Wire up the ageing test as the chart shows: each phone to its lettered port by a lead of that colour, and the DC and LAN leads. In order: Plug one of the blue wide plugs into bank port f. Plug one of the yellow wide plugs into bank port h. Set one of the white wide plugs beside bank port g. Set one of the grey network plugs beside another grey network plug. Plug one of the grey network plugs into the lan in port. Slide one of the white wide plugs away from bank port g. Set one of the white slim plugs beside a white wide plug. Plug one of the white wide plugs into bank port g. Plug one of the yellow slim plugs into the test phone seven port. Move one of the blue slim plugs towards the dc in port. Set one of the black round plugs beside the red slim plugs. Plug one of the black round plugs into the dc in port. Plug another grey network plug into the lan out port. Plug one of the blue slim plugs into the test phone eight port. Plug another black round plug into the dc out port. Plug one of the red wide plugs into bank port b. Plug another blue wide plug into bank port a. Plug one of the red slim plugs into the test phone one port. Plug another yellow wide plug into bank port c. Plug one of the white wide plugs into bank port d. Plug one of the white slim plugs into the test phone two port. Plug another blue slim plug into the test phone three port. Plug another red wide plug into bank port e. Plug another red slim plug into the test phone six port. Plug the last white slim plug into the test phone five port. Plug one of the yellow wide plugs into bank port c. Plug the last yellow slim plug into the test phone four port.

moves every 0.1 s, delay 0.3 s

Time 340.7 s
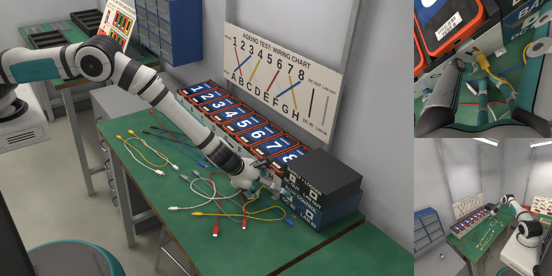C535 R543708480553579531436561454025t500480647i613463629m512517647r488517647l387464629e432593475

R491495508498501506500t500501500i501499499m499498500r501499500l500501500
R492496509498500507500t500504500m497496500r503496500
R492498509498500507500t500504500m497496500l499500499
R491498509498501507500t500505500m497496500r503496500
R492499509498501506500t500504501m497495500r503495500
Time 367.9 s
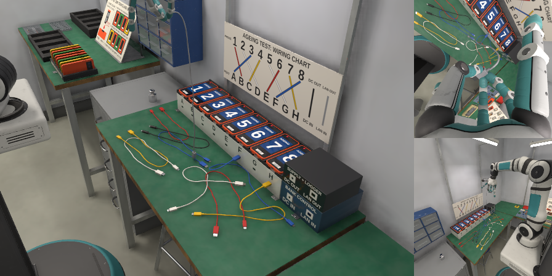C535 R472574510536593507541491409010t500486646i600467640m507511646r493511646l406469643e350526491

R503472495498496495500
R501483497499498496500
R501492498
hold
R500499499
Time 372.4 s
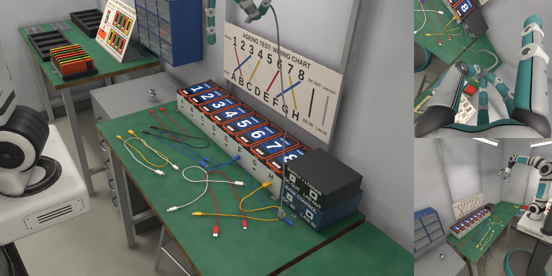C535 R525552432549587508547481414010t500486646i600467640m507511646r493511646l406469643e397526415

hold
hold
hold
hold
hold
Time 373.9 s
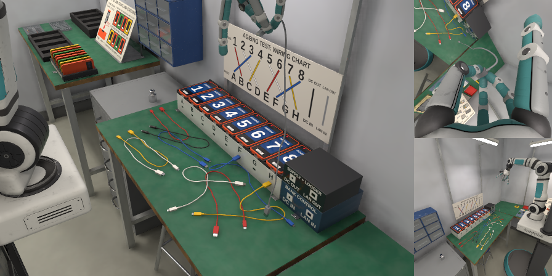C535 R532560432545589507549482415010t500486646i600467640m507511646r493511646l406469643e406526416

R505518498499498503500
R498516498499499503500
R495515497498499503500
R491514494498498503500
R488514492499499503500
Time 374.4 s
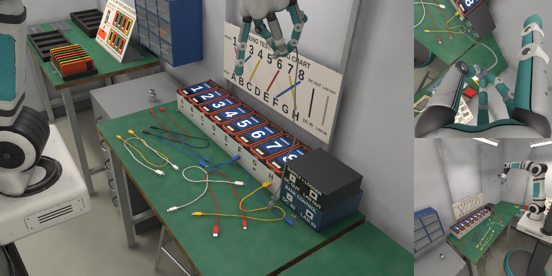C535 R540572433538592507553484417010t500486646i600467640m507511646r493511646l406469643e416528417

R484513489499500504500
R482513488499500505500
R481514488499500505500
R480515487499500505500
R477517486499501506500
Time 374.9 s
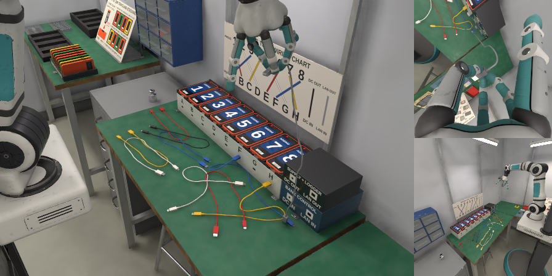C535 R535581430532594505555485418010t500486646i600467640m507511646r493511646l406469643e414527417

R475520484499501506500
R473523483499501506500
R472526482499502507500
R473525482499502507500
R475523483499501507500
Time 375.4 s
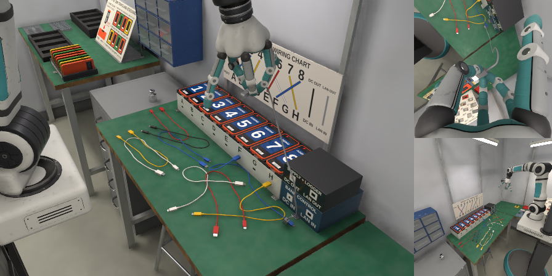C535 R524590423523597503556489418010t500486646i600467640m507511646r493511646l406469643e408527416

R481518488499501505500
R487512492499501503500
R493505496
R498501498500500501500i499501500m491486490l501501500
hold
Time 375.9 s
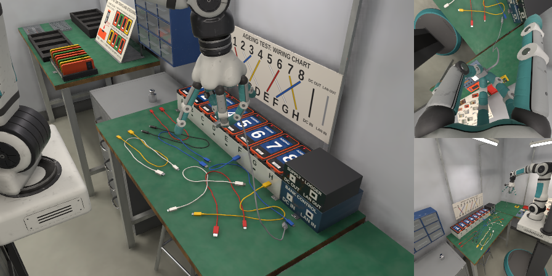C535 R510603414512599501555494417010t500486646i600467640m507511646r493511646l406469643e402526415

Ri498501501l502501501
Ri495502503r509487491l503501502
Ri494502503l504501502
Rl502501501
Ri496501502
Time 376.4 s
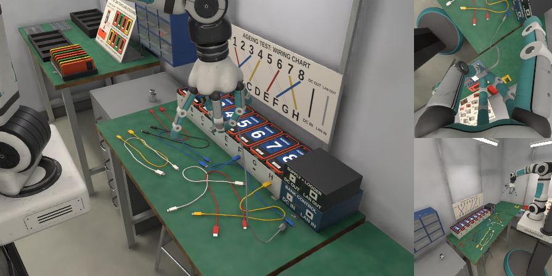C535 R509605413510599501555495417010t500486646i598468641m507511646r493511646l407470643e402526415

Ri496501502l501500500
hold
hold
hold
hold
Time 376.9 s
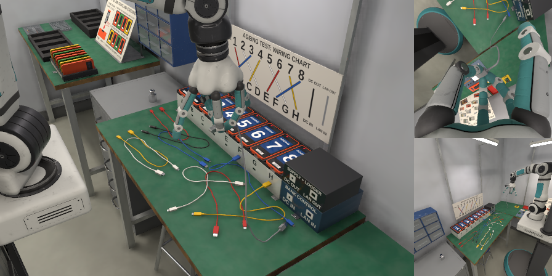C535 R508605413510599501555495417010t500486646i591471644m507511646r493511646l411471645e402526415

hold
hold
hold
hold
hold
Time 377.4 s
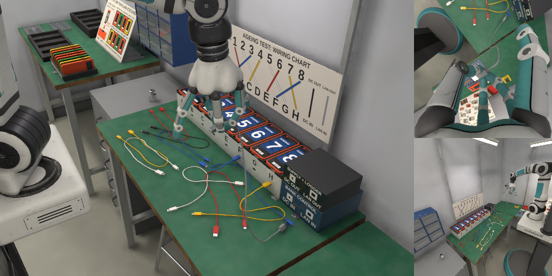C535 R508605413510599501555495417010t500486646i589471645m507511646r493511646l411471645e402526415

hold
hold
hold
hold
hold
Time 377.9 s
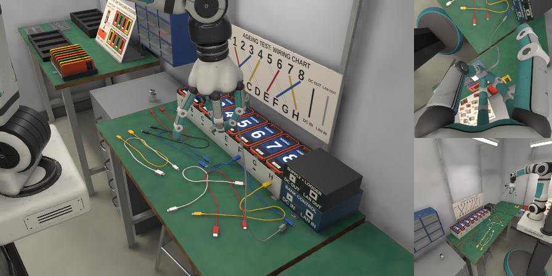C535 R508605413510599501555495417010t500486646i589471645m507511646r493511646l411471645e402526415

hold
hold
hold
hold
hold
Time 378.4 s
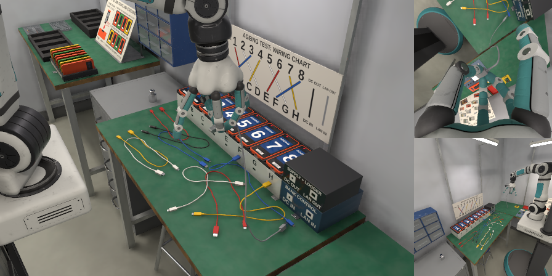C535 R508605413510599501555495417010t500486646i589471645m507511646r493511646l411471645e402526415

hold
R494504497500500501500
R487510494500501503500
R478519491500502505500
R471527488500502506500
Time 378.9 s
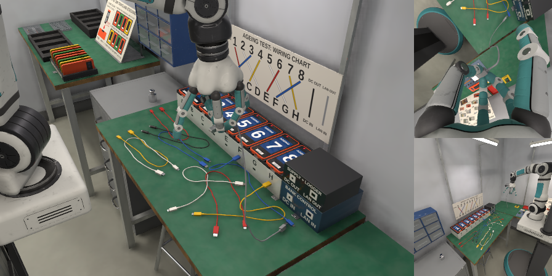C535 R508605413510599501555495417010t500486646i589471645m507511646r493511646l411471645e402526415

R467531485500503506500
R465532485500503504500
R464533484
R465534483499499501500
R468535482499496501500
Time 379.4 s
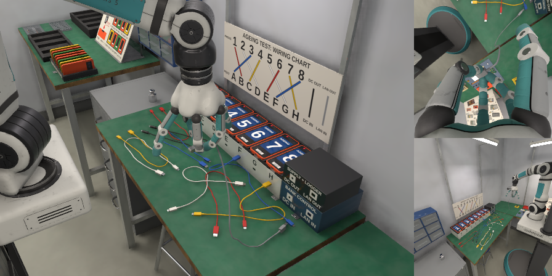C535 R496616408502600500552499415010t500486646i589471645m507511646r493511646l411471645e397526415

R471536481500493500500
R473537480500492500500
R474537479500490500500
R480534478500487500500
R489530476499482500500
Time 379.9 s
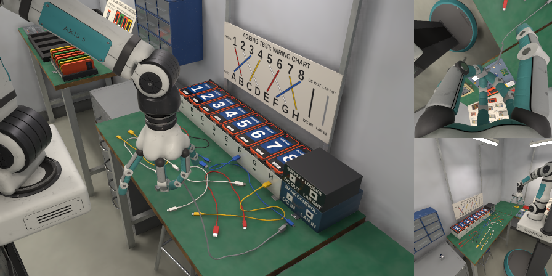C535 R478635399500600500556500417010t500486646i589471645m507511646r493511646l411471645e389526417

R502525474499476500500
R513520472499470500500
R520517470499467500500
R522517471500466500500
R524515477500465500500
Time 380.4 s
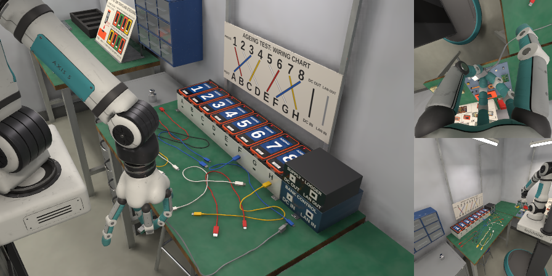C535 R470653387500600500578500437010t500486646i589471645m507511646r493511646l411471645e397526415

R527513482499465500500
R529511488499465500500
R531510492500465499500
R532510494500465499500
R532510495499465499500
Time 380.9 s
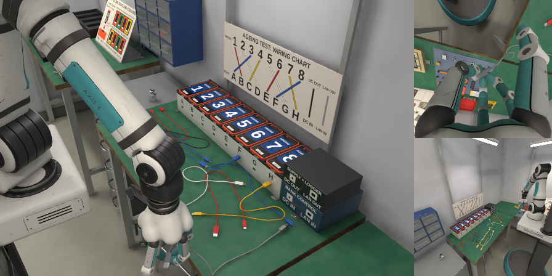C535 R483662373500600501600500496010t500486646i589471645m507511646r493511646l411471645e417529405

R531510498499465499500
R530510503500465500500
R528510510500466500500
R527510516500466499500
R527509519500465499500
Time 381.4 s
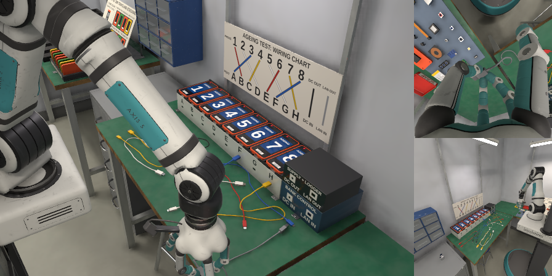C535 R500667370500600500581500558010t500486646i589471645m507511646r493511646l411471645e433535400

R526510521500465499500
R525511523500466499500
R524513525500467500500
R523517530500468500500
R521521535501469499500
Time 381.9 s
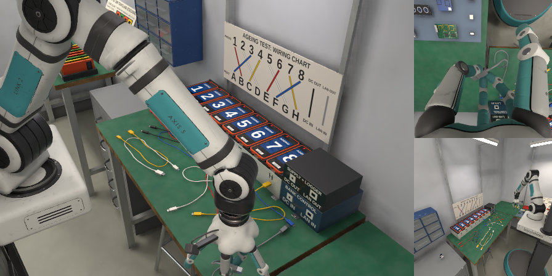C535 R514673377500600500535500594010t500486646i589471645m507511646r493511646l411471645e445541400

R519523537501470499500
R518523537500473499500
R518523532500479499500
R517523526500485500500
R517523520501490500500
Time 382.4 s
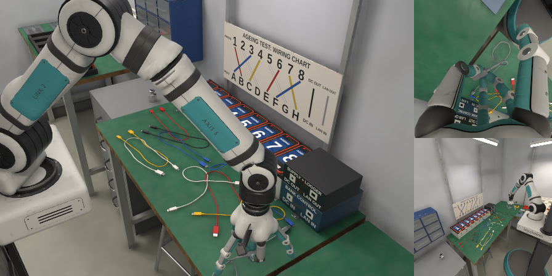C535 R528684395499600500469500595010t500486646i589471645m507511646r493511646l411471645e457549406

R518522518501493499500
R518521517500494499500
R517521517500495499500
R517520516500496499500
R516517514500497499500
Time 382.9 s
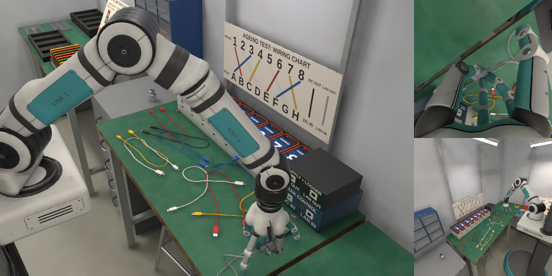C535 R538697409499600500445500583010t500486646i589471645m507511646r493511646l411471645e468561412

R515514513500498499500
R514512512501498500500
R512511511
R510509509
R507506506500500499500
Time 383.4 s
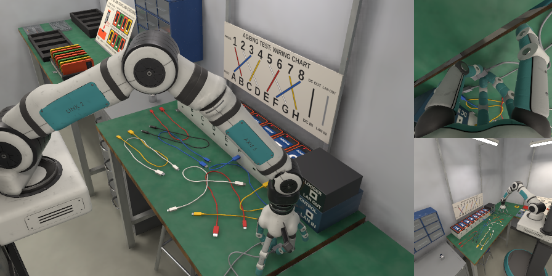C535 R548707417500600500439500579010t500486646i589471645m507511646r493511646l411471645e476572416

R503504503
hold
hold
hold
hold
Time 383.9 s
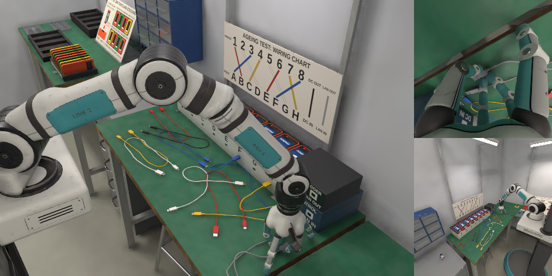C535 R553712421500600500438500578010t500486646i589471645m507511646r493511646l411471645e479579418

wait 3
R499498499500499500500
R499498497
R500499495500499500500
R501500493
R502500494
R501499496t500513493m493489493r507490493
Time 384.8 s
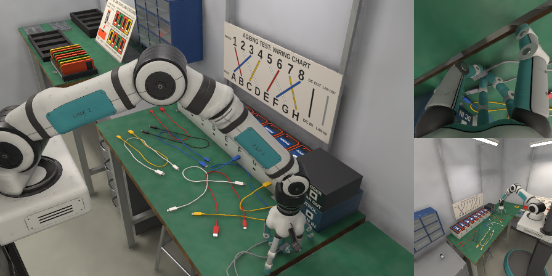C535 R553712421500600500437500578010t500486646i589471645m507511646r493511646l411471645e479579418

R500499498t500504498m498496498r502496498
Rt500499500m500501500r500501500
Rr500501500
Rt500500499m500501499r500501499
Rt500500499m501500499r499501499
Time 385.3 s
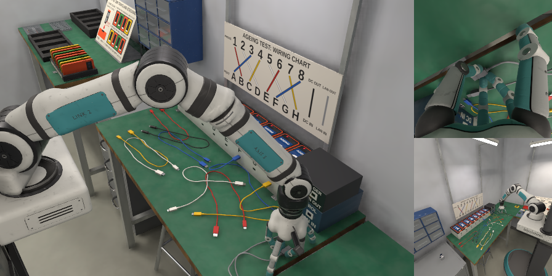C535 R554712419500600500437500577011t500486646i589471645m507511646r493511646l411471645e479580417

Rt500497500m502502500r498502500
Rt500494500i508497496m505505500r496505500l492497496
Rt500493501i513496492m505505501r496504501l487496492
Rt500493501i513496492m503503501l484495490
Rt500494501i513496491m502502501r498502501l487496491
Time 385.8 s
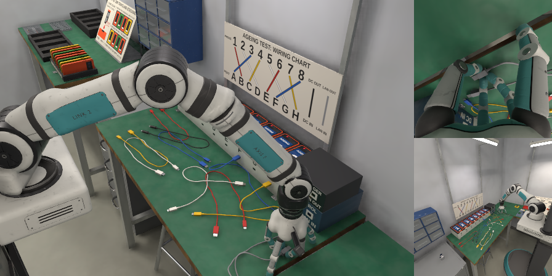C535 R554712419500600500437500577016t500484646i589471645m508513646r492513646l411471645e479580417

R498495499i512496491l490497493
R497490498t500495500i509497493m502503500r498503500l492498494
R496484497t500501500m501502500r498502500
R495480497i502499498m501502500l497499497
R496481497r499501500
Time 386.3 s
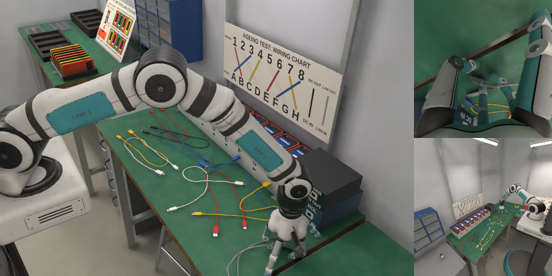C535 R554712418500600500437500577030t500474647i607465634m513517647r488517647l393465634e479579417

R497486498
R497494499500499500500i502500498l497499497
hold
R499499500
Ri503499497l498499498
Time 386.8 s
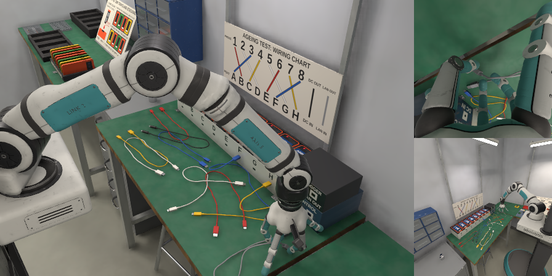C535 R552703417500600500437500577033t500475646i611464631m514520647r486520646l390464631e476573416

hold
hold
hold
hold
R499501500
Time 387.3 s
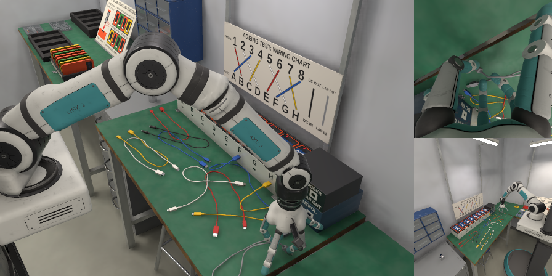C535 R552703417500600500436500577033t500475646i611464631m514520647r486520646l387463629e476572416

R499504500t500499500m501501500r499501500
R498507500
R497509501t500498500m501501500r499502500
R497509502t500497500m502502500r498502500
R498507503t500498500r499501500
R498503504t500496500m503504500r497503500
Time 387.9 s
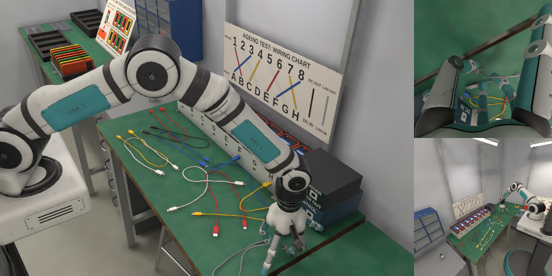C535 R552705417500600500436500577035t500475646i612464630m515521647r485520646l387463629e476574416

R497501505t500499500m501502500r499502500
R497500506t500496500m503504500r497504500
R498499506t500498500m501501500r499502500
R498498505t500495500m503504500r497504500
R497495504t500498500m501501500r499502500
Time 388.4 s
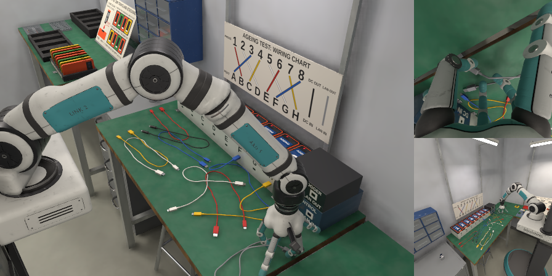C535 R551709419500600500436500577043t500470647i612464630m517524647r483523646l387463629e477575417

R495488502t500498500m502502500r498502500
R493482500m501500500r500501500
R493478499
R493478498i501499499m499500500l501500500
R494482499t500504499i500499500m498497499r502497499l501501501
